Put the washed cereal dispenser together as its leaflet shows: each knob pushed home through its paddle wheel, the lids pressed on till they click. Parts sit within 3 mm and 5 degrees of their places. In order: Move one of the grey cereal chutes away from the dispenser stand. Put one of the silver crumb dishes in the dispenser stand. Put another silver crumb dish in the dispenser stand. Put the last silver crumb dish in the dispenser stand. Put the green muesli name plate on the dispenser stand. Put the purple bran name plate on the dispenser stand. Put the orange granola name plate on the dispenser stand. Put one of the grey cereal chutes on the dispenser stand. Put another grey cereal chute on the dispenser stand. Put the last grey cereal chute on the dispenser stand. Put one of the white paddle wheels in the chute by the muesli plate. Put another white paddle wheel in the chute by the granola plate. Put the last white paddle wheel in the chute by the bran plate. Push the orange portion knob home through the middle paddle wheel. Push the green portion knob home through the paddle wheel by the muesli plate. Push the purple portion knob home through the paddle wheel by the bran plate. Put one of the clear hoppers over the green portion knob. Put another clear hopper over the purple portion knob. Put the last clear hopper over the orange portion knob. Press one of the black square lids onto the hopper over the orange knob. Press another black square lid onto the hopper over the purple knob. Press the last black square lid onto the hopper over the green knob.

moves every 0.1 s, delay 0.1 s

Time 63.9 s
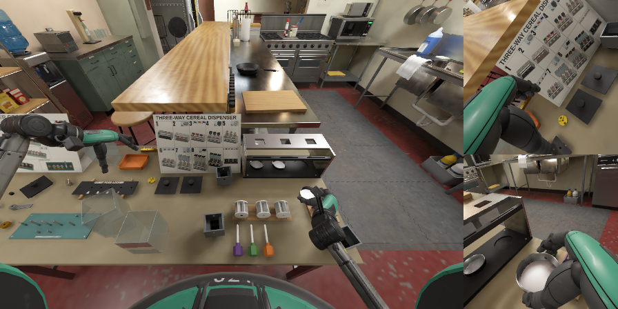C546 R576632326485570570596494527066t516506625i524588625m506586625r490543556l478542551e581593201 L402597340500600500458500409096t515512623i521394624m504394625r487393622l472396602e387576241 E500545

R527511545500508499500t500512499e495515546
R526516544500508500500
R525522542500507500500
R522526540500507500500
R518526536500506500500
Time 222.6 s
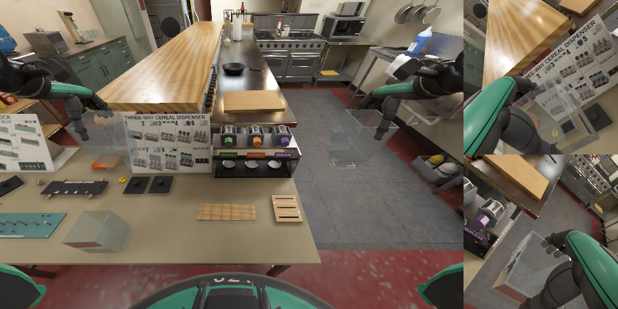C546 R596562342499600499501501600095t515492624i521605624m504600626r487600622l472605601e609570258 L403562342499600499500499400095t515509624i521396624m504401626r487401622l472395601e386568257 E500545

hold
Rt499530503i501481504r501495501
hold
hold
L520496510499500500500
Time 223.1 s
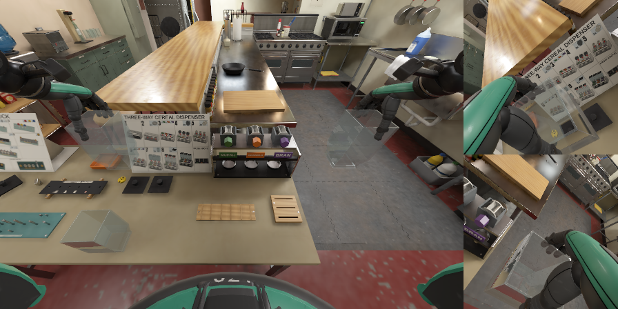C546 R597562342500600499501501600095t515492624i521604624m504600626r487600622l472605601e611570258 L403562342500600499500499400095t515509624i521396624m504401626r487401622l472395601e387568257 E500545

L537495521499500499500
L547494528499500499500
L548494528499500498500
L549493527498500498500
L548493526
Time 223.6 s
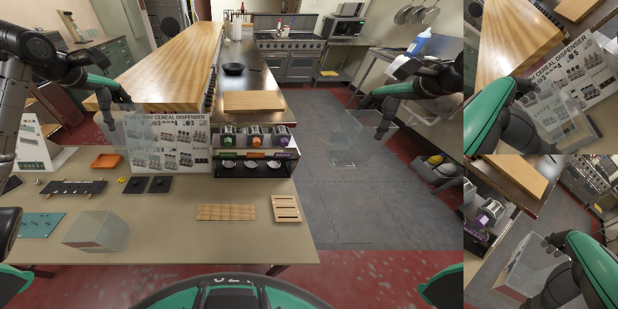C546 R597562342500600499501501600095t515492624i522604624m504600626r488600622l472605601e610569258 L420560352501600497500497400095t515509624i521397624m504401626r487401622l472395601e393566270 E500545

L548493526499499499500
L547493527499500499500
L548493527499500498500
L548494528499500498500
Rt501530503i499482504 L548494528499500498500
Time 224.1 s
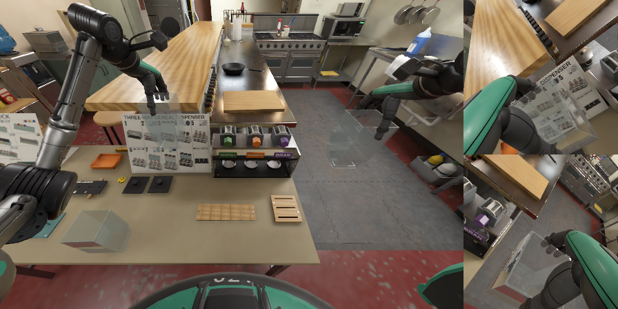C546 R597562342500600499501501600095t515492624i522604624m504600626r488600622l472605601e610569258 L445557366503600493500493400095t515509624i521397624m504401626r487401622l472395601e410560288 E500545

L548493527
L548493527499500498500
L548493527499500498500
L548494527499500498500e537470515
L548494527499500499500e539465512
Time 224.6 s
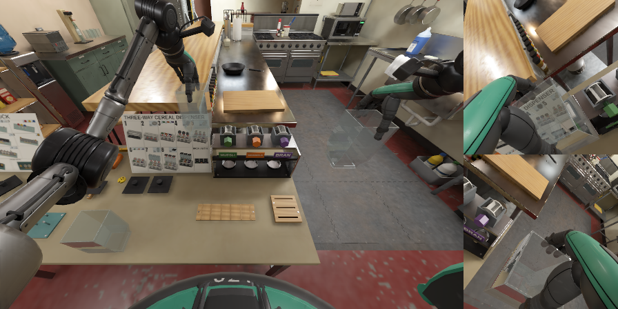C546 R597562342500600499501501600095t515492624i521605624m504600626r488600622l472605601e610569258 L470555380505599489499489401095t515509624i521397624m504401626r487401622l472395601e430550299 E500545

L546494528499499498500t501471503i499518503r500507502e544462508
L543497526e547462504
L530508519500500499500e533475499
L515517512e515490498
L503515506
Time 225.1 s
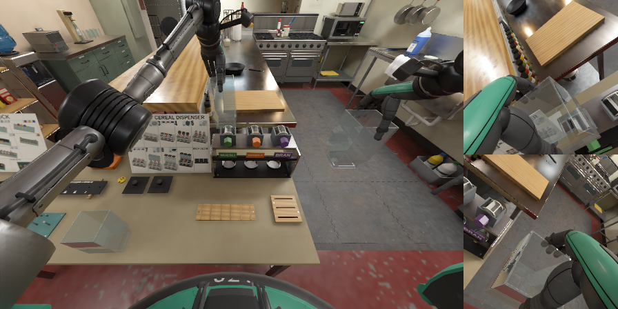C546 R597562342500600499501501600095t515492624i521605624m504600626r488600622l472605601e610570257 L491554392505599487500487401094t516508624i520397624m504401626r487401623l472395601e451532303 E500545

hold
hold
L499499499t499471503m500509501r501506501
hold
L500500501501501500500
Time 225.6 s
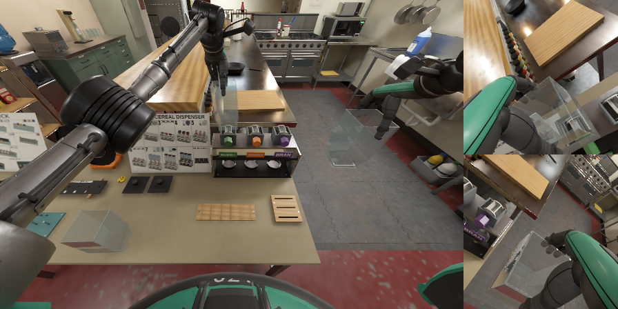C546 R597561342500600499501501600095t515492624i521605624m504600626r488600622l472605601e610569258 L492558394506599487500487401094t516508624i520397624m504401626r487401623l472395601e452531303 E500545

L499501503503502501500
hold
hold
Lt498471503
L500499499
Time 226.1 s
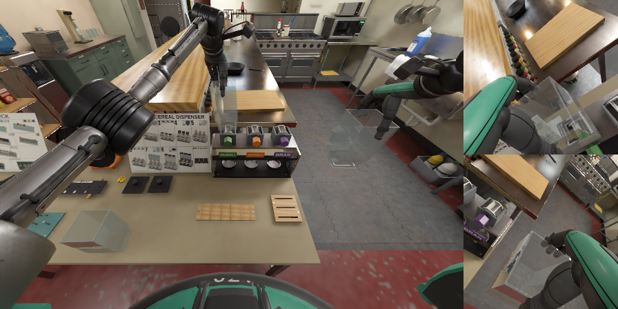C546 R597561342500600499501501600095t515492624i521605624m504600626r488600622l472605601e610569258 L492559395505599490498490401094t516508624i520397624m504401626r488401623l472395601e451533303 E500545

Rt500529503i500481504r499494501 L500500499
L500504499499500501500
L499508499499499502500
L500509499
L500508499
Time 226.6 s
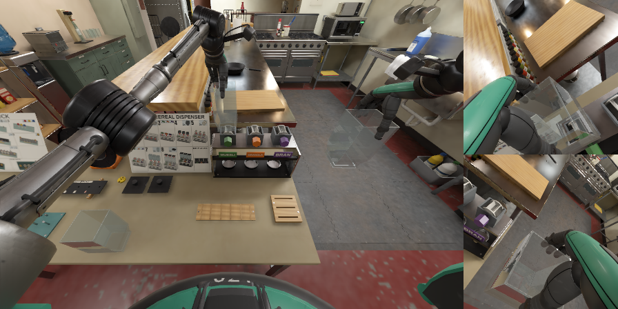C546 R597561342500600499501501600095t515492624i521605624m504600626r487600622l472605601e610569258 L492561395503599489499489401094t514508624i521398624m504401626r488401623l472395601e452533303 E500545

L501505498
L502502497
L504501494502500501500
L505501491504501502500e486513499
L505502488506501503500
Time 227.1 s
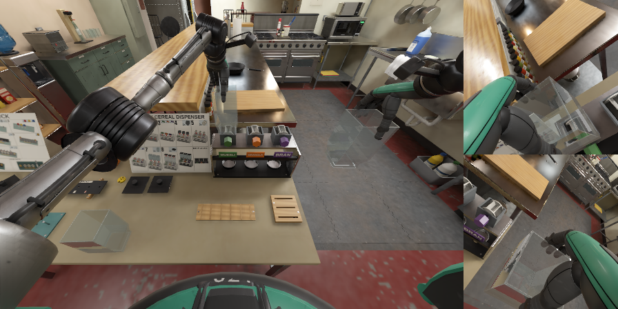C546 R597562342500600499501501600095t515492624i521605624m504600626r487600622l472605601e610569258 L493564394502599490499490400094t514508624i521398624m504401626r488401623l472395601e451536302 E500545

L505503487507500504500
L504505489506500503500
L503505492504500503500
hold
L501500499
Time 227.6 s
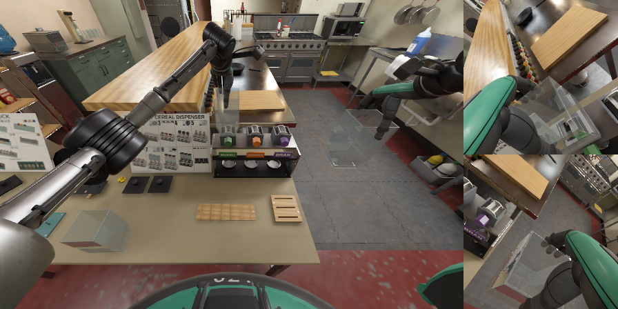C546 R597562342500600499501501600095t515492624i521605624m504600626r487600622l472605601e610569258 L495566390497600502499502400094t514508624i520398624m504401627r488401623l472395601e443545302 E500545

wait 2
Rt499528503r501495501 L499500499t500478503i500513503m500507500r500504501
Lt500493501i500504501m500502500r500501500
Lt500501500i500499500m500499500r500499500
Lt500501500m500499500r500499500l500498499
L500500499t500501500i500500501m500498500r500498500l500497498
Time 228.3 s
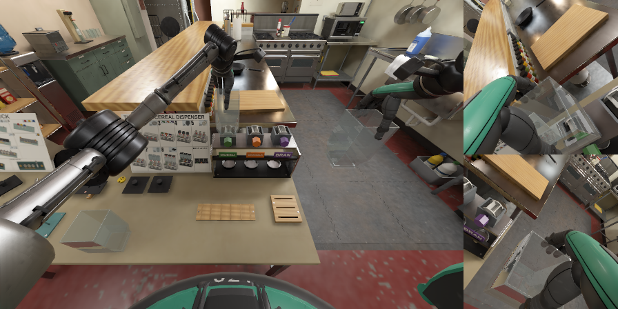C546 R597562342500600499501501600095t515492624i521605624m504600626r488600622l472605601e610569258 L495566389496600502499502400096t515511623i521395624m504399626r488400623l472394601e443545302 E500545

Lt499500500i500500501m500498500r500498500l500497498
Lt500503499i500498499m500494498r500494498l500496497
Lt500507497i500495497m500490496r500489495l500493495
Lt501506497i501494497m500492497r500492496l500495496
Lt501503498i501494496r500496499
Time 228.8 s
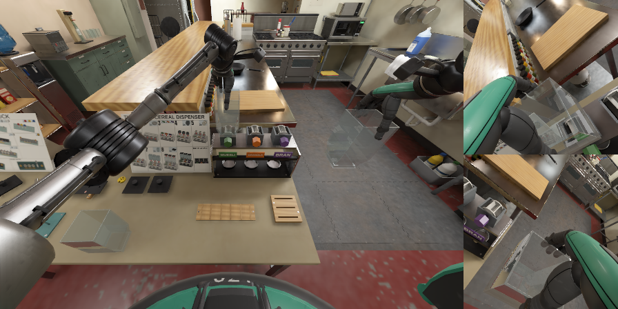C546 R597562342500600499501501600095t515492624i521605624m504600626r488600622l472605601e610569258 L495566389496600502499502400096t514518621i520390622m504391624r488390619l472387596e444545302 E500545

Lt501499500i501495497r500499500l500501500
Lt500498501i501496497l500502502
Li501496496l500503502
Li501495495l500503503
Li500501499
Li499504502
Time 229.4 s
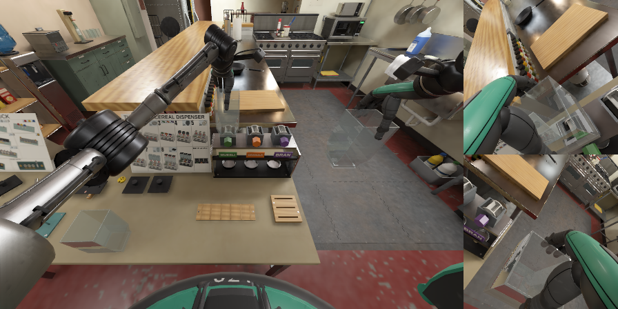C546 R597562342500600499501501600095t515492624i521605624m504600626r488600622l472605601e610569258 L495566389496600501499501400096t515518620i522384618m504389623r488388619l472390598e444545302 E500545

Li499505504
hold
Li500502501
L499499500
hold
L499499500
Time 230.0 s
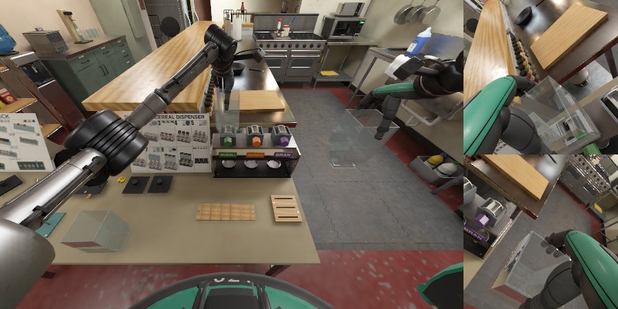C546 R597562342500600499501501600095t515492624i521605624m504600626r488600622l472605601e610569258 L495566389496600501499501400096t515517620i521389621m504389623r488388619l472391599e444545302 E500545

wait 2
R485496516499500499500 L499482500
R471493533498500499500 L497467499
R463490542497500499500 L487461494500502500500
R463491542497500499500 L473470487499503500500
R462491542498500498500 L460477481500505500500
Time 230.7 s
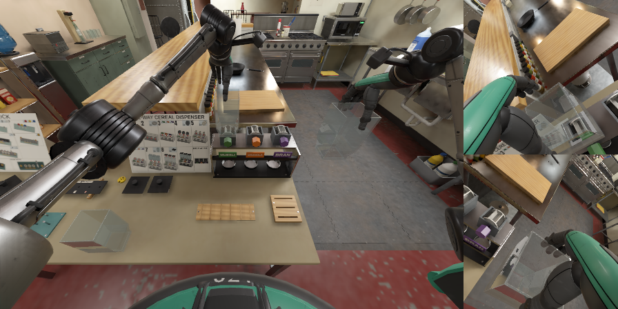C546 R588560353501600496500504600095t515492624i521604624m504600626r488600622l472605601e606565269 L493556389496600502498502400096t515517620i521389621m504389623r488388619l472391599e443540303 E500545

R462490541498499498500 L453485476500506500500
R462489541498499498500 L450495474499506500500
R463490541 L450504474498506500500e453516484
R463491542499500499500t501528503i499481504r499495501 L452515476498506500500
R463491542498500498500 L455523477499506500500
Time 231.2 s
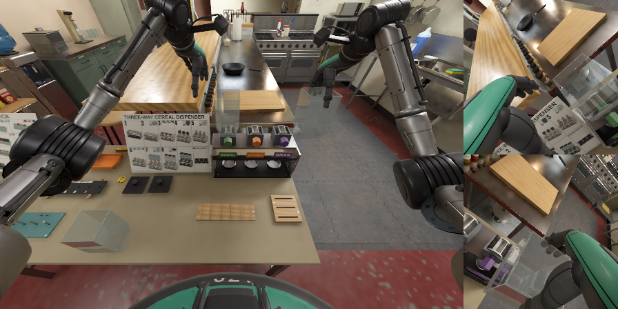C546 R569556374504599491500509600095t515492624i521604624m504600626r488600622l472605601e590555290 L471550378497600502488502401096t515517620i521389621m504389623r488388619l472391599e422546298 E500545

R464493540498500498500 L457529477499506500500
R467496537499500499500 L458531478498506499500
R477507526500500499500 L459532478498506499500
R489515515 L460532479499506500500
R498514506 L461532479499506500500
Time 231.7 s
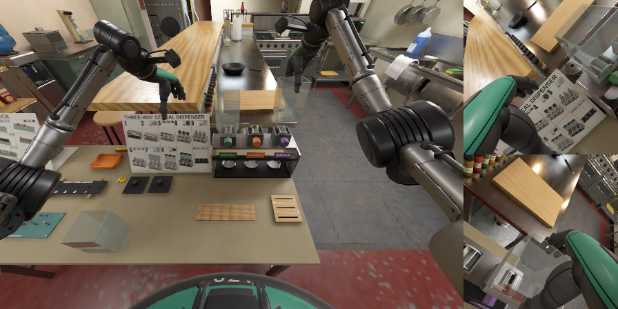C546 R553554392506599486500514599095t516492624i521605624m504600626r487599622l472605601e570539301 L449564367498600501478501402096t515517620i521389621m504389623r488388619l472391599e401558283 E500545

L462531479499506500500
R500500500500500500500 L461531479499505500500
L460531479499505500500
L460532479499506499500
Rt499528503 L460532480499506499500
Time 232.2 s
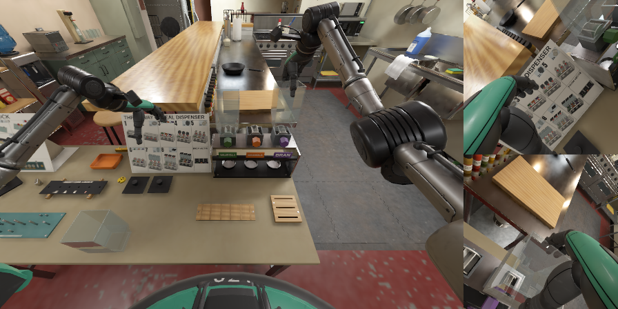C546 R552559394506599486500514599095t516492624i521605624m504600626r487599622l472605601e568540301 L428580357498600501469500405096t515517620i521389621m504389623r488388619l472391599e385561263 E500545

L460532480499506500500e479484463
L461531480499506500500
L461531480499505499500
L463529482499505499500
L476519488
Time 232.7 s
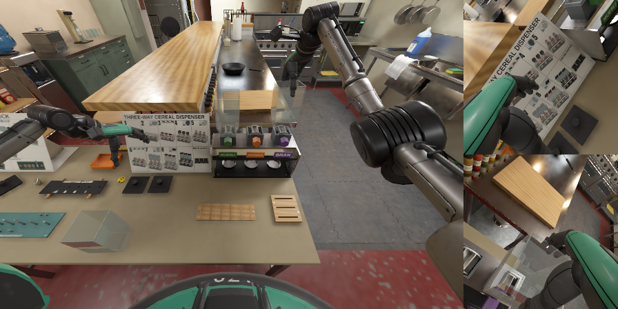C546 R552558394506599486500514599095t516492624i521605624m504600626r487599622l472605601e569540301 L408596347500600500459500409096t515517620i521389621m504389623r488388619l472391599e375553244 E500545

Rt498528503i501480504r500496500
hold
hold
Ri500481504r500494501 L500500499
hold
